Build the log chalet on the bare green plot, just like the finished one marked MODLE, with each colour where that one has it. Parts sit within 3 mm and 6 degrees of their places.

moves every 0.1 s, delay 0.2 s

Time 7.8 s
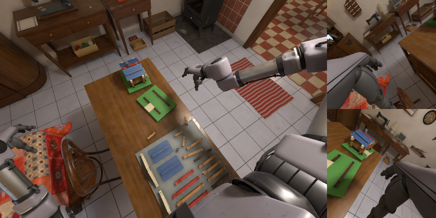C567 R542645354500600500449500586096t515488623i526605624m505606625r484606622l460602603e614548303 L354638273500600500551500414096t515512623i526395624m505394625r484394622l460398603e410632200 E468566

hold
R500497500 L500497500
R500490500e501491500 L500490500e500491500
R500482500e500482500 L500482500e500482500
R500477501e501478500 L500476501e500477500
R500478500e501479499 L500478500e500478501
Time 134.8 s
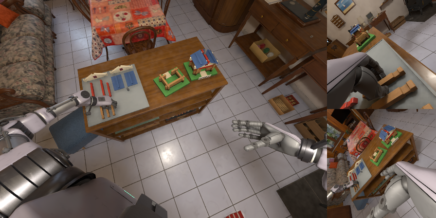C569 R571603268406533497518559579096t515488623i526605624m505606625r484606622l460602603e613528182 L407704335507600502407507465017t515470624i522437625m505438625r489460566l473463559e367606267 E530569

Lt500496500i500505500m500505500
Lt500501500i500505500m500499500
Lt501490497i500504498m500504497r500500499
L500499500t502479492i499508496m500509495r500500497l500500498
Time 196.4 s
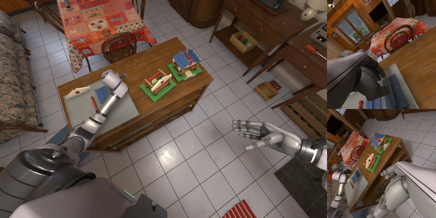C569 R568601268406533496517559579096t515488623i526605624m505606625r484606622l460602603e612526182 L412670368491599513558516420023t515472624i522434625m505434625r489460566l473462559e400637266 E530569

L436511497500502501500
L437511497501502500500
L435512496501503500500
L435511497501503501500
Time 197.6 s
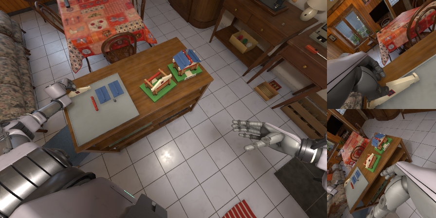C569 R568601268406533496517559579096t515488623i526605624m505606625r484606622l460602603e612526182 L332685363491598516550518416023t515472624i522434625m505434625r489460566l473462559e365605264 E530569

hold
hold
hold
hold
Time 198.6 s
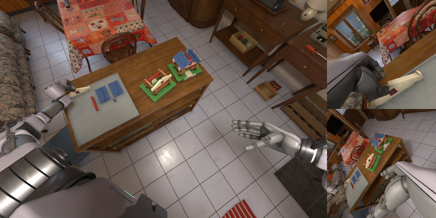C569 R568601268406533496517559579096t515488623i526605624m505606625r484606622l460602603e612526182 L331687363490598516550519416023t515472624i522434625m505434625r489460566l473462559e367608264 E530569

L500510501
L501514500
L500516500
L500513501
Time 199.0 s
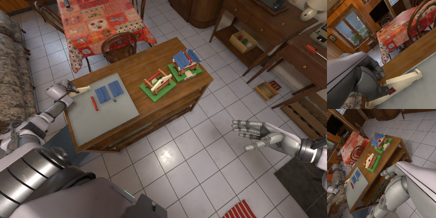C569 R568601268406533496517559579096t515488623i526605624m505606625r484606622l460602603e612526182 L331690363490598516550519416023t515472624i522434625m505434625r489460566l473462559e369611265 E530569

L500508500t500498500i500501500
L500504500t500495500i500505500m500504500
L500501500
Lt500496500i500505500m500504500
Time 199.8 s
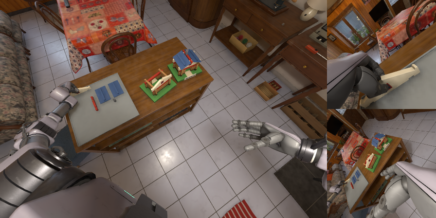C569 R568601268406533496517559579096t515488623i526605624m505606625r484606622l460602603e612526182 L331694363490598516550519416012t515467625i522440626m505440625r489460566l473462559e375616267 E530569

L500498500t502478491i499510496m500508495r500500497l500500498
L504492501t503471488i499514495m500512494
L511486502t503473489i499515495r500500497l500500497
L529485505r500500497
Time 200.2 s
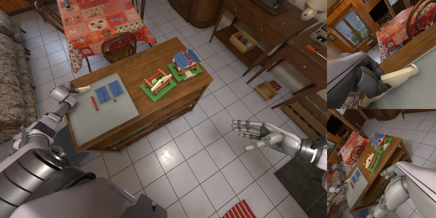C569 R568601268406533496517559579096t515488623i526605624m505606625r484606622l460602603e612526182 L331693363490598516550519416009t515464624i522441625m505441624r489460563l473462558e373615266 E530569

L545486508500499500500i499515494m500512494l500500498
L555488509500498499500r500500497l500500498
L560488510499498499500
L561488511499498499500r500499497l500499498
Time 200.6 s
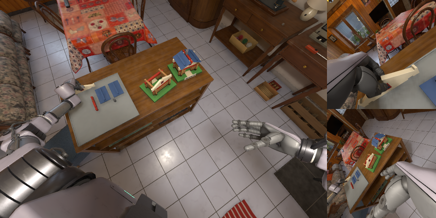C569 R568601268406533496517559579096t515488623i526605624m505606625r484606622l460602603e612526182 L349687367490598516552519417008t515464624i521441625m505441625r489460560l473462555e369611263 E530569

L562488511499498499500
L562488510499498500500
L561489510499498500500t504474488r500499499l500499498
L561489511499497499500
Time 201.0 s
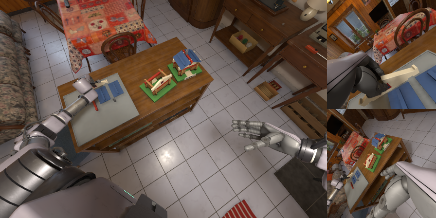C569 R568601268406533496517559579096t515488623i526605624m505606625r484606622l460602603e612526182 L373682371490598515554518418008t514464624i521441625m505441625r488459557l473462553e375618264 E530569

L562488511
L562488511499498500500
L561489510499497500500
L563489511499497499500
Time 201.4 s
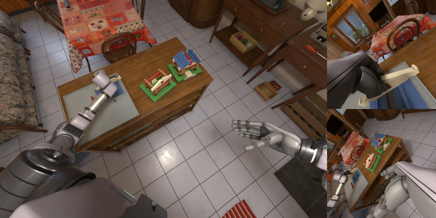C569 R568601268406533496517559579096t515488623i526605624m505606625r484606622l460602603e612526182 L403676376490599513558517420008t515464624i521441625m505441625r488458556l472461551e400635271 E530569

L560489511499498499500
L562488511500498499500
L562488511500498500500
L562489510499497500500
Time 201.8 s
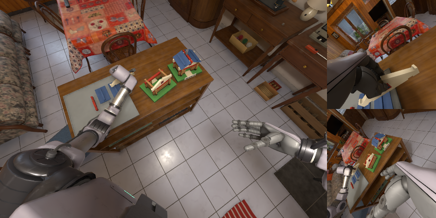C569 R568601268406533496517559579096t515488623i526605624m505606625r484606622l460602603e612526183 L427672381491599512561515422008t515464624i521441625m505441625r488458556l472461551e421640277 E530569

L562489511
L561489511500498499500
L560490510500498499500
L558493509499498499500
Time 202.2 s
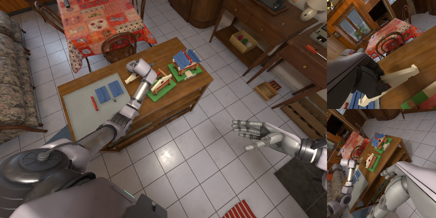C569 R568601268406533496517559579096t515488623i526605624m505606625r484606622l460602603e612526182 L455667386490599511564514424008t515464624i521441625m505441625r488458556l472461551e448637284 E530569

L549498508
L533506506
L517512503t505474489r500499499l500499500
L505510501
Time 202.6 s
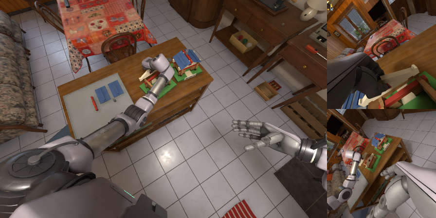C569 R568601268406533496517559579096t515488623i526605624m505606625r484606622l460602603e612526182 L479666390491599509566513426008t515464624i521441625m505441624r488458556l472461551e469625291 E530569

L501503500
hold
hold
hold
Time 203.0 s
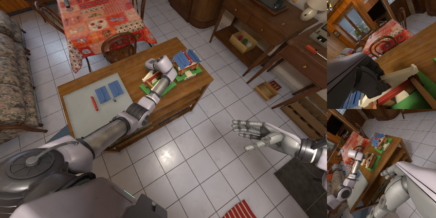C569 R568601268406533496517559579096t515488623i526605624m505606625r484606622l460602603e612526182 L481668390491599510566513426008t515465624i521441625m505441624r488457555l472460551e470624291 E530569

hold
hold
L499500500
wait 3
L500500500501499499500
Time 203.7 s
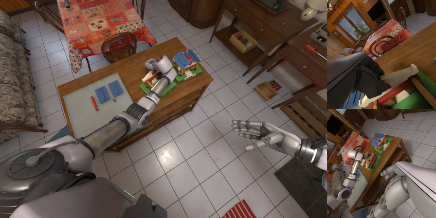C569 R568601268406533496517559579096t515488623i526605624m505606625r484606622l460602603e612526182 L480668390491599509565513426008t515465624i521441625m505441624r488457555l472460551e470624291 E530569

L500503500501499498500
L501505499501500498500
L501505500
L500505500
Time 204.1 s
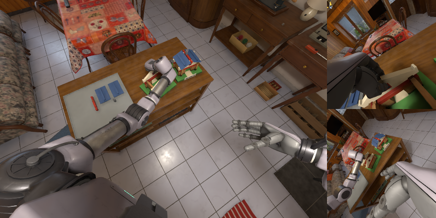C569 R568601268406533496517559579096t515488623i526605624m505606625r484606622l460602603e612526182 L480669390493599510566512426008t515465624i521441625m505441624r488457555l472460551e470625291 E530569

L500505500
L500505500
L500505500
L500504500
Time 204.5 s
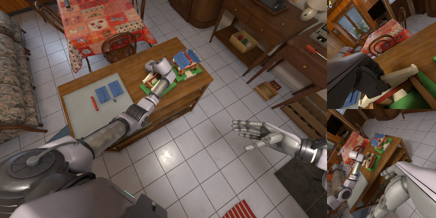C569 R568601268406533496517559579096t515488623i526605624m505606625r484606622l460602603e612526182 L481672390493599511566512426008t515465624i521441625m505441624r488457555l472460551e469625291 E530569

hold
L500501500
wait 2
Lt503481493i499510496m500508496
Lt501494498i500503499m500502499
Lt500501500i500499500m500499500
hold
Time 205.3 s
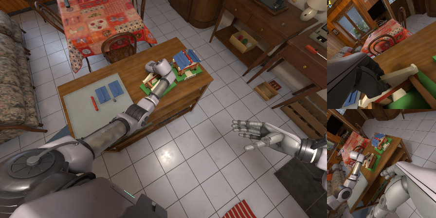C569 R568601268406533496517559579096t515488623i526605624m505606625r484606622l460602603e612526182 L481673390493599511566513426009t515465624i521441625m505441624r488457555l472460551e469625291 E530569

Li500499500m500499500
Lt500501500m500499500
Lt500503500i500497500m500497500
L500499500t500506500i500495500m500495500r500501503l500501503
L500498500t500504500i500496500r500501505l500501504
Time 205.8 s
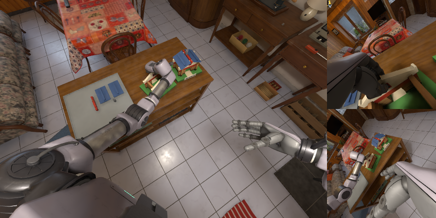C569 R568601268406533496517559579096t515488623i526605624m505606625r484606622l460602603e612526182 L481673390493599511566512426014t515468624i522438625m505438625r488457555l472460551e469625291 E530569

L500495500t500502500m500499501r500501505l500501504
L500489500t500501500i500499500m500499501r500501506l500501504
L498481499i500499500r500501505l500501504
L488472495500498500500m500499500r500501504l500501503
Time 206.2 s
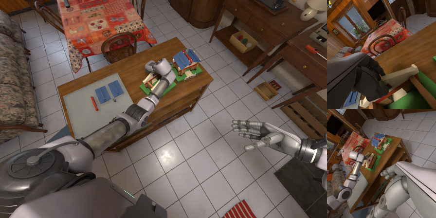C569 R568601268406533496517559579096t515488623i526605624m505606625r484606622l460602603e612526182 L480671390493599511566512426022t515472624i522435625m505435625r488458561l473461555e469625290 E530569

L476469490500496500500r500501502
L461481484500490500500
L449498479499484500500
L445510477498480500500
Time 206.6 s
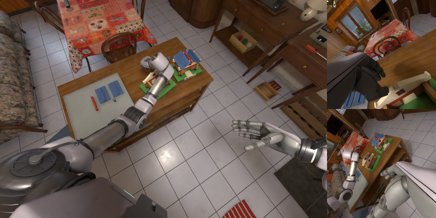C569 R568601268406533496517559579096t515488623i526605624m505606625r484606622l460602603e612526182 L473660387493599511570513430024t515472624i522434625m505434625r489460566l473462559e466628289 E530569

L445516478499479500500
L445519478499478500500
L444519477499478500500
L445517478499479500500
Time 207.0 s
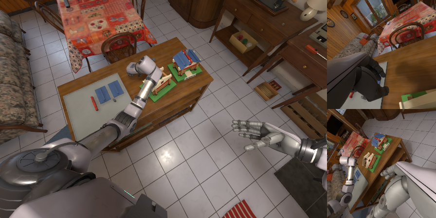C569 R568601268406533496517559579096t515488623i526605624m505606625r484606622l460602603e612526182 L446666375491599507589511457024t515472624i522434625m505434625r489460566l473462559e450636284 E530569

L445518477499479499500
L447518478499479499500
L446518478499479500500
L446517478499479500500
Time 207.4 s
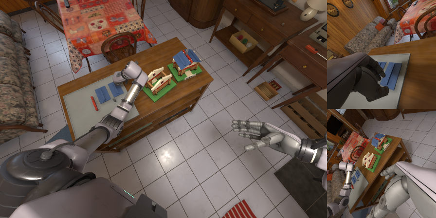C569 R568601268406533496517559579096t515488623i526605624m505606625r484606622l460602603e612526182 L422673365491600503599509487024t515472624i522434625m505434625r489460566l473462559e432639281 E530569

L446517478500480499500
L446517478501481499500
L445518477501481499500
L446518478500480498500
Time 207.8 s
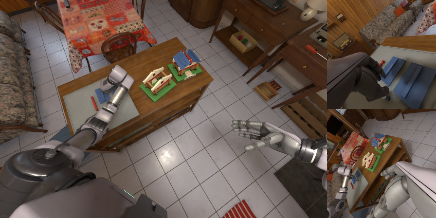C569 R568601268406533496517559579096t515488623i526605624m505606625r484606622l460602603e612526182 L402680356492600501599508514024t515472624i522434625m505434625r489460566l473462559e419638279 E530569

L447517478499479498500
L451515480498482499500
L457515482498487500500
L471513488498494500500
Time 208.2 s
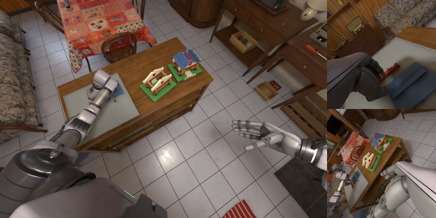C569 R568601268406533496517559579096t515488623i526605624m505606625r484606622l460602603e612526182 L378688345494600499590506544024t515472624i522434625m505434625r489460566l473462559e401633276 E530569

L485510493499498500500
L493506497
hold
hold
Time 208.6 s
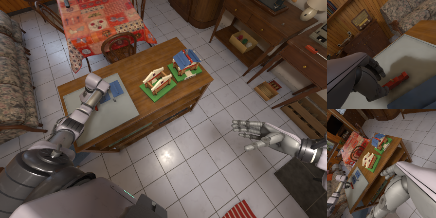C569 R568601268406533496517559579096t515488623i526605624m505606625r484606622l460602603e612526182 L367694340494600496585507552024t515472624i522434625m505434625r489460566l473462559e394630275 E530569

L501500500
hold
hold
hold
L501500500
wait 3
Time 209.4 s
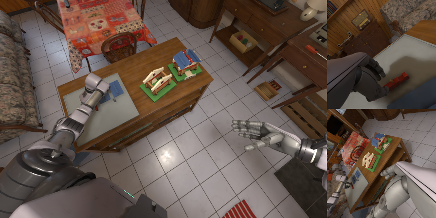C569 R568601268406533496517559579096t515488623i526605624m505606625r484606622l460602603e612526182 L367694340494600496585507551024t515472624i522434625m505434625r489460566l473462559e394630275 E530569

L499505500
L499511500
L500515500
L500516500
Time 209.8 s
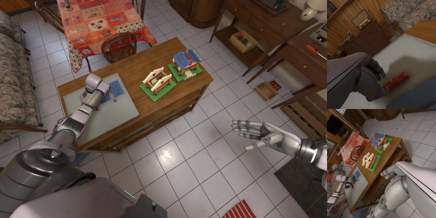C569 R568601268406533496517559579096t515488623i526605624m505606625r484606622l460602603e612526182 L367695340494600496585507552024t515472624i522434625m505434625r489460566l473462559e395630275 E530569

L500512500
L500508500t500499500i500502500m500502500
L500504500500501500500t500496500i500505500m500505500
Lm500505500
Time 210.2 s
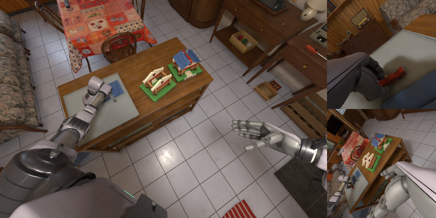C569 R568601268406533496517559579096t515488623i526605624m505606625r484606622l460602603e612526182 L367701340494600496585507551023t515472624i522434625m505434625r489460566l473462559e400632277 E530569

Lt500496500i500505500m500505500
Lt500497500i500505500m500505500
Lt500497500i499505500m500505500
Lt500501500i499506500m500501500
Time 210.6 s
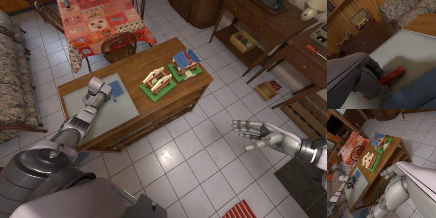C569 R568601268406533496517559579096t515488623i526605624m505606625r484606622l460602603e612526182 L367702340494600496586507551012t515468624i522440626m505440626r489460566l473462559e400632277 E530569

Lt501490497i500505498m500504497r500500499
L500498500t502479493i499508496m500509495r500500497l500500498
L501490500t503471488i499512494m500512494
L504481502r500500497l500500497
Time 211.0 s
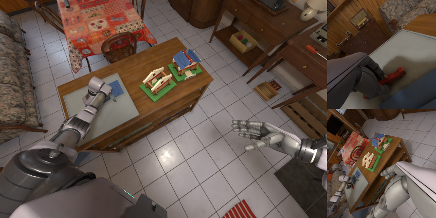C569 R568601268406533496517559579096t515488623i526605624m505606625r484606622l460602603e612526182 L367701340494600496586507551009t515467624i521443625m505443625r489460564l473462559e400632276 E530569

L517473506500506500500i499514494m500513494r500500497
L532469510500514500500t503474489l500500498
L542474513500524500500r500500497l500500498
L548480515500534500500
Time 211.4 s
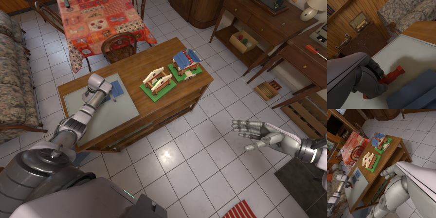C569 R568601268406533496517559579096t515488623i526605624m505606625r484606622l460602603e612526182 L372692342494600497589507545008t515465624i521442625m505443625r489460561l473462556e396631275 E530569

L551485515500538500500r500499497l500499498
L551486515500539500500
L552486516500540500500
L549487516500539500500r500499499l500499498
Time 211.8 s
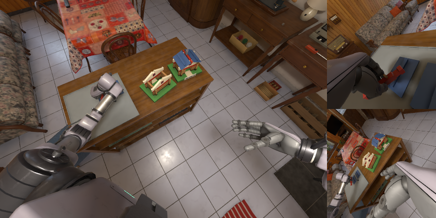C569 R568601268406533496517559579096t515488623i526605624m505606625r484606622l460602603e612526182 L396682350493600501599507488008t515466624i521442625m505443625r488459557l473461553e403638267 E530569

L550487516500540500500
L550487516500539499500
L550487516500539499500
L552487517501540499500
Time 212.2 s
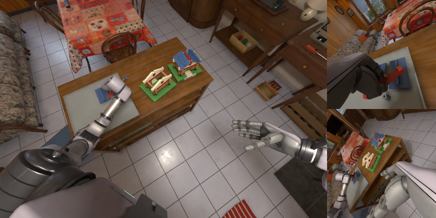C569 R568601268406533496517559579096t515488623i526605624m505606625r484606622l460602603e612526182 L415677357494600504580507440008t515466624i521442625m505443625r488458556l472460551e408642264 E530569

L552487517501540499500
L550487516500539499500
L550486517500540499500
L550486517500539499500
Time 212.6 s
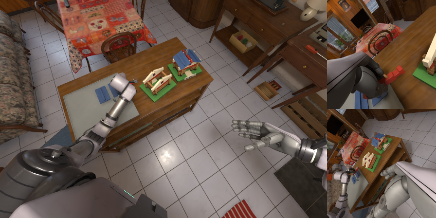C569 R568601268406533496517559579096t515488623i526605624m505606625r484606622l460602603e612526182 L440670365498600506524507403008t515466624i521442625m505443625r488458556l472460551e417644265 E530569

L550486517500539499500
L551486517500540499500
L552487517500541499500
L552488517500538499500
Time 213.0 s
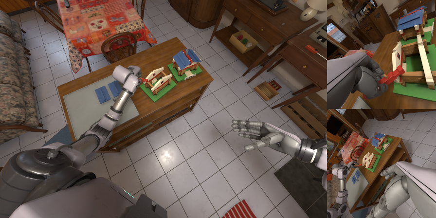C569 R568601268406533496517559579096t515488623i526605624m505606625r484606622l460602603e612526182 L459665372501600506473506404008t515466624i521442625m505443625r488458556l472460551e423643271 E530569

L551490517500530499500
L546495515500520499500
L531504510500511499500
L515510505
